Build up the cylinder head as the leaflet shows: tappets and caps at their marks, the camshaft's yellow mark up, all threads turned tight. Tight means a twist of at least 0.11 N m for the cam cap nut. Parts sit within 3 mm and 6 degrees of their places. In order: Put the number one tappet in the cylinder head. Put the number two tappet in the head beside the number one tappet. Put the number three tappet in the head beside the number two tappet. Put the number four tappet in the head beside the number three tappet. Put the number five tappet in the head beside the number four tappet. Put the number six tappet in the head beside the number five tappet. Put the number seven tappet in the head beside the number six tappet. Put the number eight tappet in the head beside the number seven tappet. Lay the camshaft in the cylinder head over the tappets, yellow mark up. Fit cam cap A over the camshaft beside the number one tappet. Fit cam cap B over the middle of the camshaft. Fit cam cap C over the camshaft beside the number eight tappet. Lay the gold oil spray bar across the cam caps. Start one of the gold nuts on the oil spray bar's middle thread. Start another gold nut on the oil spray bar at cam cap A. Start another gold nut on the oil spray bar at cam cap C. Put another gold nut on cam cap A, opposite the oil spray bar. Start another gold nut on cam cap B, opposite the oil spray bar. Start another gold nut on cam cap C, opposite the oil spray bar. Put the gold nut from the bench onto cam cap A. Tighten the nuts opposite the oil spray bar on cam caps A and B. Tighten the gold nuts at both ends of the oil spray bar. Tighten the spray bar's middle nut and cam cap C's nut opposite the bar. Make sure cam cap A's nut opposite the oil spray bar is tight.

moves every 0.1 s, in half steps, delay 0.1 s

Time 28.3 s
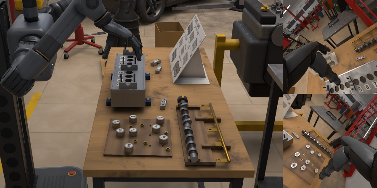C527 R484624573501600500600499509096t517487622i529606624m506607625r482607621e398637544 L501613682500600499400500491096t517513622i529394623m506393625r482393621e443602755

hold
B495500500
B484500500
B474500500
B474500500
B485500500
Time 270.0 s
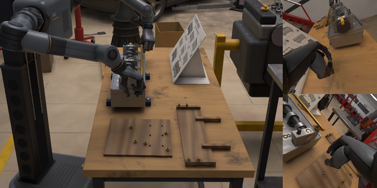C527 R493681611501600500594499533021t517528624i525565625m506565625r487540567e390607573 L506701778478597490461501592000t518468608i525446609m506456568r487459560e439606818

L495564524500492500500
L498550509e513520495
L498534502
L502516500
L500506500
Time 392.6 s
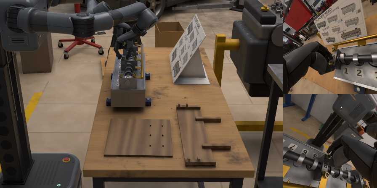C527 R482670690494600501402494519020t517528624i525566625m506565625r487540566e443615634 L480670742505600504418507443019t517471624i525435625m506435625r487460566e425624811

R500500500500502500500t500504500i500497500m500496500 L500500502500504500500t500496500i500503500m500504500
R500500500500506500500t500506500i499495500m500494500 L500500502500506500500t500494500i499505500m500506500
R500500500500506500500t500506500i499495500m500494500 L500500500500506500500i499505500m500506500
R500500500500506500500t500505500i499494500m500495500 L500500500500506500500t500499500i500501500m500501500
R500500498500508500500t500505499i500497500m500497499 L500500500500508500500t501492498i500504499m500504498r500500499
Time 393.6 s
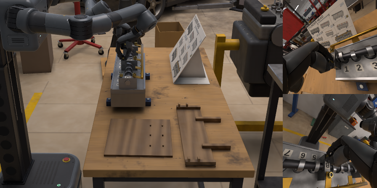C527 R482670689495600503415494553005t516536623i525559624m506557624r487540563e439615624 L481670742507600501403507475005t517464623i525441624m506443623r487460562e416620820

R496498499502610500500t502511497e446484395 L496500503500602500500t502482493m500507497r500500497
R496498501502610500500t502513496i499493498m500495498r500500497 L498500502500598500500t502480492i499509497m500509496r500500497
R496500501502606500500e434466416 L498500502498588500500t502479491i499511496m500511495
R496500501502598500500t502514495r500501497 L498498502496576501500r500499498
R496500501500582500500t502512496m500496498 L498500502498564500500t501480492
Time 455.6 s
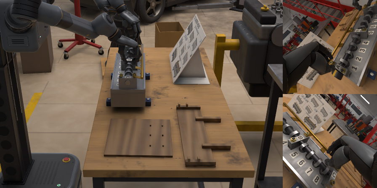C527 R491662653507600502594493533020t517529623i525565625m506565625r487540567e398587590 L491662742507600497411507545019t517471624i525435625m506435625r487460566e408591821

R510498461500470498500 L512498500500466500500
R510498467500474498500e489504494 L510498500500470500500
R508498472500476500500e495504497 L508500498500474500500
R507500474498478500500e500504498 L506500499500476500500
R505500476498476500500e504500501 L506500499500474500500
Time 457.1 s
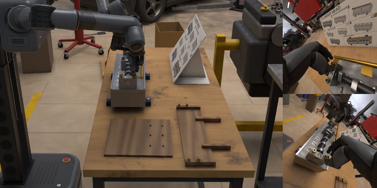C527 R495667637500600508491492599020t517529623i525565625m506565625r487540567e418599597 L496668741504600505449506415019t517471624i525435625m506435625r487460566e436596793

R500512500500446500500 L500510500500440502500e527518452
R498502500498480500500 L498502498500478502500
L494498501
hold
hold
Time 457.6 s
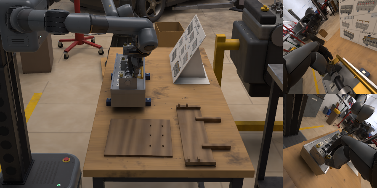C527 R495669637498600507467493594020t517529623i525565625m506565625r487540567e424603602 L495669741502600506474506404019t517471624i525435625m506435625r487460566e439598787

hold
R504502499 L504502499
L504500499
R500500500
hold
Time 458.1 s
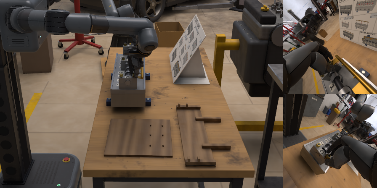C527 R495669637498600507467493594020t517529623i525565625m506565625r487540567e424603602 L496669741502600506473506404019t517471624i525435625m506435625r487460566e440598786

hold
R498500500500502500500t500502501i500496500m500496500 L498500502500502498500t500497500i500503500m500503500
R496500499500506498500t500504501i499494500m500494500 L496500503500506498500t500495500i500505500m500506500
R496498499500506498500t500505500i499494500m500494500 L496500501500508500500i499505500
R498498500500506500500t500507499i500495499m500495499 L498500500500506500500t500495500i499505500m500505500
R500500500500508500500t500509497i500495498m500496498r500500499 L500500500500508500500t500498499i500502499m500502499
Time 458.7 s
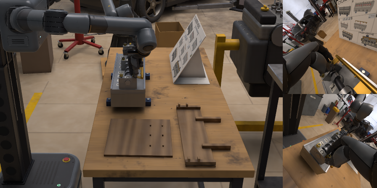C527 R495669637499600507470493595011t517533624i525560625m506560625r487540567e422602601 L495669741503600506469507405010t517467624i525440625m506441625r487460566e439598788

R500502500500512500500t501515495i499492497m500493496r500500497 L500500500500510500500t501488496i499506498m500506497r500499498
R500500500500522500500t502519493i499489496m500491496 L498500500500520500500t502482493i499509496m500508495r500500497
R498500500500536500500t502521492i499488496m500490496r500500497 L498500500500536500500m500507496
R498498500500564500500r500500497 L498498502500564498500t502483494i499509497m500508496r500500497e469482549
R496498503500588500500t503519493r500500497 L498498502500590498500t502484494r500500497
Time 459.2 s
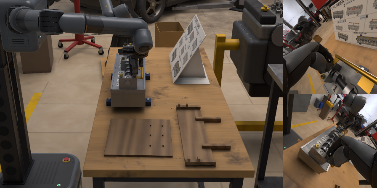C527 R495669637500600507494493600004t516537623i524558624m506557624r487540563e415600595 L495669741504600506448507415005t517464623i525442624m506443624r487460564e435596795

R496500503500592500500t503517493i499490496m500493496r500500497e425464462 L498498502500602500500t502482493m500509496r500500497
R498500502500584500500t503515495i499492497m500493497r500500497 L498500502500606500500t502481493i499510497m500510496r500500497
R498500502500570500500t503513495i499493497m500494497 L498500502500606500500t502480492i499511496m500511495
R500500502500556500500t503511496m500495497r500501498 L498500502500604500500t502479492r500499497e429496564
R500500502500546500500t503510497i499494498m500495498r500501498 L498500502498596500500t502482493i499510496m500509495
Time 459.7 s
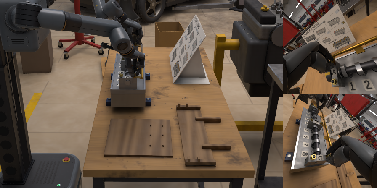C527 R495669637505600505565493576004t516537623i524557624m506557624r487540559e399592588 L495669742508600501401508494004t517463622i524442624m506443624r487460559e418595815

R500500500500540500500 L498500502498586500500t502484494i499509496
R500500500500538500500t503512496i499493498m500495498r500501499 L500500502498574500500t501486495i499508497m500508496r500499499
R500500500500536500500 L500500500500562500500t500487495
R500500500500534500500r500501499e493498497 L500498500500550500500r500499499e501470487
R500500502500536500500r500501499 L500500500500540500500
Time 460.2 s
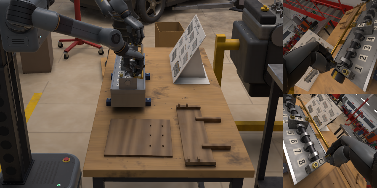C527 R495669637507600503588493548004t517537623i524557624m506557624r487542557e395591587 L495669742506600496421508560004t518463622i525441624m506443624r487458557e412590817

R500500502500544500500t502511497 L500500500500534500500
R500500502502554500500t502510497i499494498 L500500502500532500500
R500500502502566500500m500496498 L500500502500534500500t500485495i499509497
R500500502500578500500t502509497i500495498e533500514 L500500502502538502500
R503500504500592500500 L500500502502546502500
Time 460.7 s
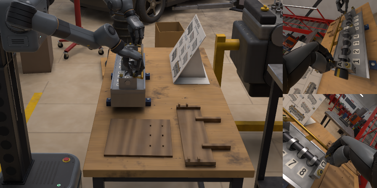C527 R495669638507600500600493499004t517537623i524557625m506557624r486543556e398592588 L495669742505600494445508583004t518463623i525442624m506443624r486458556e415591816

R503500504500602500500t502508498 L500500502500554500500
R504500501500606500500i500494498e589492557 L500500502500568500500t499487495
R504500501500608500500t502510497 L500500502500580500500
R504500501500608500500e587498574 L502500500500592500500t499489496i499508497e563540448
R504500499500608500500 L502500500502600500500t500489496m500508496
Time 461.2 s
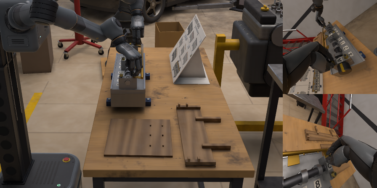C527 R495669638505600495556493418004t516536623i524557624m506557624r486543556e420591603 L495669743501600492503508600004t517463623i525442624m506443624r486458556e426603810

R504500499498608502500t503509498i500495499m500497499 L502500500502604500500e572534414
R502500500500600502500 L502500500502598500500m500507496
R500500500500562500500 L500498500502562502500
R500500500500524500500t501507498i500497499
R498500500t501505498m500498499r500500501 Lt500486495m500508496
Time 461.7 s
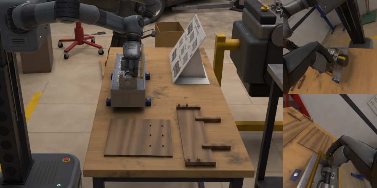C527 R496669638500600492482493402004t516536624i524557625m506557625r486543556e432595615 L496669742495600493571508570004t517464623i524442624m506443624r486458556e438609793

Rt501503499i500498499r500500502
Rt501502499i500498499m500499499r500499503 L498498502502500500500t501485495
Rt501503499r500499503 Lt501488496i500506498m500507497
R496500501t502506498i500497499m500498499 Lt500491497i500505498m500506497r500499500
Rt502509498i500496499m500496499r500501500
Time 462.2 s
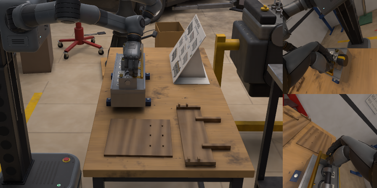C527 R496669638500600493481493402005t516535623i524557625m506558624r487542560e432595615 L496669742495600494571508570005t516464623i524442624m506443624r486458556e439609793

R496498501t502512497i500494498m500495498r500501498
hold
Rt501510497r500500498 Lt501489496i500507498m500507496
Rt501507497i500496498m500496498 Lt501486495i499508497m500509495
Rt501505498i500496499m500497499 Lt501484494i499509497m500510495
Rt501504499i500497499m500498499
Rt501503499i500498499 Lt501488496i499507497m500508496
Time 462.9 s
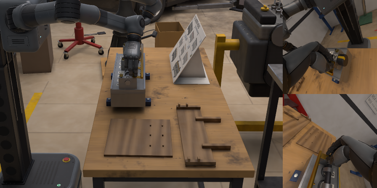C527 R496669638500600493481493402005t516536623i524558625m506557624r486542557e432595615 L496669742495600494571508570004t516463623i524442624m506443624r486457556e438609793

R496498501500496500500t500501500i500499500m500499500e498492500 L498498500500496500500t500497499i500502499m500502499
R496498501500494500500t499500500i500501500m500501500 L498498500500494500500t500501500i500499500m500499500
R496498503500494500500t500499500i500501500m500502500 L498498500500494498500t500501500i500499500m500498500
R496500501500490502500t500498500i500502500m500503500 L498498500500492498500t500502500i500498500m500498500
R496498501500482500500t500497500i500502500m500503500 L498498500500484500500t500502500i500498500m500497500
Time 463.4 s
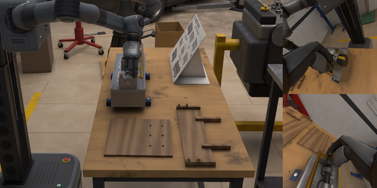C527 R495669638500600493487493401009t516534623i525560625m506559624r486542557e431594615 L496669743496600494567507574009t516465623i525440624m506441624r486457556e437609795

R498496500500468500500t500495500i500505499m500507500r500499502 L498496500500468500500t500504500i500496500m500496500e485486528
R498498500500436500500i500505499r500499505 L498496500500434500500t500503500
R496498501500404500500t501497500r500498506e442484438 L496498501500406500500t500503500m500497500r500502504e437466582
R494498499502390500500i500501500m500501500r500499506 L492498502500396500500m500498500r500503506
R494498499502388500500r500499505 L494498499500398500500t501502500r500503507
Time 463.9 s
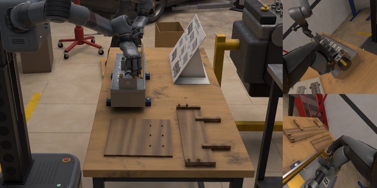C527 R495668639504600494551493415020t517529623i525566624m506565624r487540563e419591602 L495669743500600493508507599017t516470623i525436624m506436624r487459560e425602810

R495500497502388500500t500499500r500500503e405502428 L495500497498412498500t501502501i500499500r500501506e441452541
R497500496502388500500 L499500496498426498500m500499500r500500504
R497500496502392498500 L500500498500438498500
R499500496502400498500 L500500498500450500500r500500501
R500500498502414500500 L500498498498458500500r500500501
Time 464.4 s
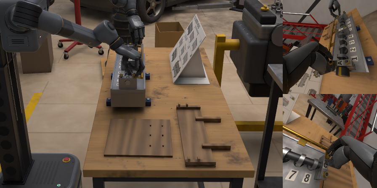C527 R494669638507600499600493498020t517529623i525565624m506565624r487540566e397593587 L495669742504600494445507583020t517472624i525435624m506435624r487460566e415590816

R502498498502428500500e479488496 L500500500500462498500e490468492
R502498498502442498500 L500502500500464500500
R502498498500452498500 L498500498498464500500
R501500496500458500500 L498500498500458500500
R502500498500462500500 L500500498500450500500
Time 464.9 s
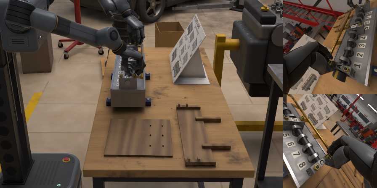C527 R494669637507600503587492550020t517529623i525565624m506565624r487540566e395590588 L495669742506600496419507558020t517472624i525435624m506435624r487460567e412588816

R500500500500464500500 L502500498500436498500
R500500500498462500500 L502498498500422498500e522514489
R500500498498456500500 L503498495500408498500
R500502498500448502500 L503498495500396500500e561498449
R500502498500436502500 L503500495500390500500
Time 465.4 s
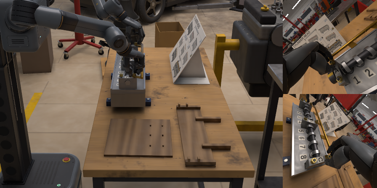C527 R494669637505600505561493579020t517529623i525565624m506565624r487540566e400592589 L495669742507600500401507485020t517472624i525435624m506435624r487460567e421591811

R502500500500424500500 L505502497500390500500e574494413
R504502499500408500500 L504504497500390500500
R502502502500406502500e583532546 L502500498502400502500
R500502502500440502500 L500502498502440502500
L498500500500480502500
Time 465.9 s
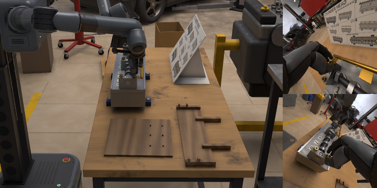C527 R495669637501600507494493600020t517529623i525565624m506565624r487540566e417599597 L496670741505600506449507415020t517472624i525435624m506435624r487460567e436593791

L494498501
R494498501500500500500
R498500498
hold
hold
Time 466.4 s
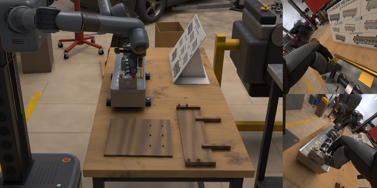C527 R494669637501600508492493599020t517529623i525565624m506565624r487540566e417599597 L495669741504600505449507414020t517472624i525435624m506435624r487460567e436593791

hold
hold
L496498503
hold
hold
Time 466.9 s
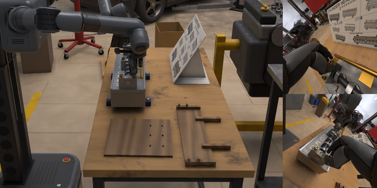C527 R494669637500600507492493599020t517529623i525565624m506565624r487540566e417599597 L495669742504600505449507414020t517472624i525435624m506435624r487460567e436593791

hold
Ri500501500 Lt500499500
R500500500500504500500t500504500i500497500m500496500 L500500498500502500500t500494500i500504500m500504500
R502500500500506500500 L500500498500506500500
R502500500500506500500t500504500m500496500 L500500500500508500500t500495500i500504500m500504500
R500500500500506500500t500504500i500497500m500496500 L500500500500506500500t500496500i500504500m500505500
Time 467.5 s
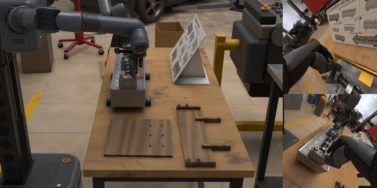C527 R495669637501600507495493600014t517532623i525563624m506562624r487540566e416599597 L495669741504600505447507415012t517467624i525438624m506438624r487460567e436593792

R498500500500508500500t500504500i500497500m500496500 L500500500500508500500i500504500
R498500500500512500500i500497500 L498500500500510500500t501489496i500504498m500503498r500500499e495492505
R498500500500520500500t500499500i500496500m500501500 L498500502500520500500t502479491i499509496m500507496r500500497e489490515
R498500500500534500500t501511497i500497499m500495498r500500499 L498500502500536500500t503478491i499510496m500507496
R498500500498560500500t503521492i499492497m500490495r500500497 L498498502500566498500i499511496r500500497
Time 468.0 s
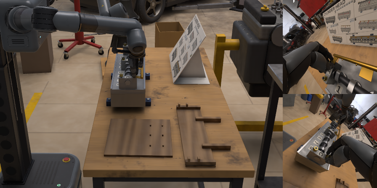C527 R495669637501600507509493599009t517534624i525558624m506560625r487540566e412597594 L495670741505600505436507424005t517463623i525440624m506442623r487460565e433591795

R498500502498582500500t503523490i499492496m500488494e435466473 L499498504500594498500t503478490i499512495m500509495r500500497e442494577
R497500505500580498500t502518493i499491497m500490496r500500497 L499498504500608500500t502480491i499511496m500508496r500500497
R498498502500566498500r500500497 L498498502500610500500t503478491i499512496m500509496r500500497
R498498502502554500500t503519493i499491497m500489495 L500498502500604500500t502478491r500500497e436502558
R500500502502546500500r500500497 L500498502500596500500i499513495m500509495
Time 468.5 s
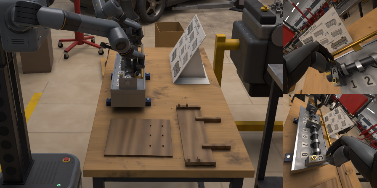C527 R494669637506600504567493573003t517538623i524557624m506558624r487540562e398590589 L495669742507600500400507503004t518462622i525440624m506442623r487460560e416591815

R500500502500540500500t503517494i499492497m500490496 L500498500498584500500t502479491r500499498
R500500502500536500500t502515494i499493497m500491496r500501497 L500498500498570500500t502481492m500508496e485474499
R500500502500534500500t502513496i500494498m500492497 L500498498500556500500t501482492i499512495r500499499
R498500502502536500500t501512496i500495498m500493497r500501498 L500498498500544498500t501482493i499512496r500499499
R498500502502542500500i500496499m500494497r500501499 L500498498500536498500r500499499e506490491
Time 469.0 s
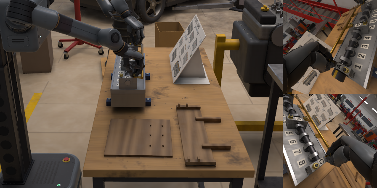C527 R495669638507600502589492545003t517537623i524557624m506557624r487541558e395589588 L495669743506600495424507564004t517462623i525440624m506442623r487459558e413585815

R498500502500548502500t501511496i500497499r500501499 L500498498500530500500t502481492r500499499
R500500502500562502500t502510497m500494497r500501499 L500498500502532500500
R501500504500576500500t502508497m500494497 L498498500502538500500
R501500504500592500500 L498498500500546502500t502482493i499511496m500507497
R503500504500604500500 L500498500500554502500
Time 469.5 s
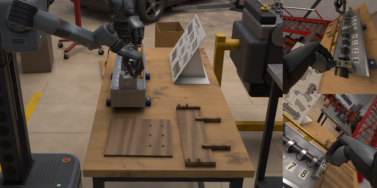C527 R495669638508600499599492488004t517537623i524558624m506558624r486543556e401592589 L495669743505600494449508586004t517462623i525440624m506442623r486457557e416591815

R502500502500610500500t501510497i500495498m500493497e589490555 L498498498500568500500
R502500502500612500500t501513496i500494498m500492497 L498498498500580500500t501483493
R502500500498612500500t502515495m500492496 L500498498500594500500e564544452
R502500500498612502500e584498583 L500498498500604500500t502484494i499510496m500507496
R502500498500612502500t502514495m500492496e572500583 L500498498502608500500
